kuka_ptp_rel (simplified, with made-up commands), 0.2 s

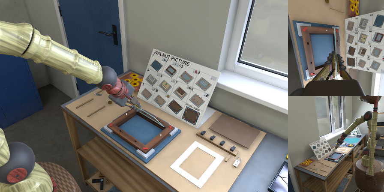R joints 12 -17 28 120 33 17 -130, 539 -68 964, 57 3 -82, 82 -4 57, 2. Torso joints 80. Camera -37 -628 1597, 61 54 -58, 66 -75 -2

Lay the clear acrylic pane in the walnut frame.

PTP_REL {A1 0.38, A2 0.07, A3 1.38, A4 -1.06, A5 2.63, A6 0.29, A7 -2.42}
GRIP(0.0)
